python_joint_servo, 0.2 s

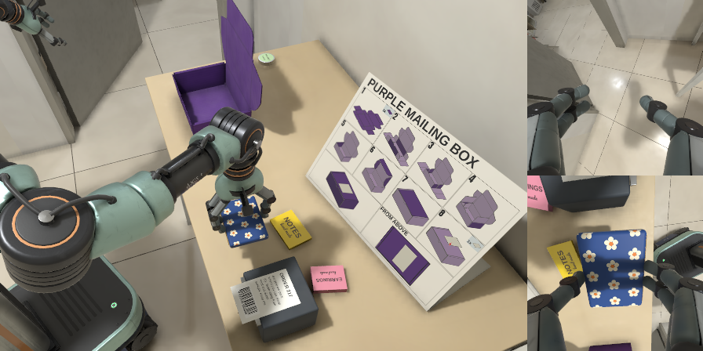R joints -11 74 98 73 -82 -142, 392 -531 915, -1 0 -100, -86 50 1, 74, tips 0 -48 146, 12 44 146, -12 44 146. L joints -13 31 126 4 -74 94, 484 384 926, 63 27 -73, -9 -91 -41, 66, tips 0 42 145, 12 -41 147, -12 -41 146. Torso joints 752. Base. Camera 66 -905 1623, 47 45 -76, 69 -73 -1
right.servo_j([-0.198, 1.291, 1.717, 1.267, -1.426, -2.473])
right.gripper.move(0.074)
right.move_thumb(0.000, -0.048, 0.146)
right.move_index(0.012, 0.044, 0.146)
right.move_middle(-0.012, 0.044, 0.146)
left.servo_j([-0.226, 0.548, 2.191, 0.074, -1.300, 1.647])
left.gripper.move(0.066)
left.move_thumb(0.000, 0.042, 0.145)
left.move_index(0.012, -0.041, 0.147)
left.move_middle(-0.012, -0.041, 0.146)
torso.move(0.752)
base.move(0.000, 0.000, 0.000)

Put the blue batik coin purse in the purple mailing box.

right.servo_j([-0.202, 1.299, 1.715, 1.280, -1.420, -2.475])
right.gripper.move(0.060)
right.move_thumb(0.000, -0.028, 0.144)
right.move_index(0.012, 0.028, 0.145)
right.move_middle(-0.012, 0.028, 0.145)
left.move_index(0.012, -0.042, 0.146)
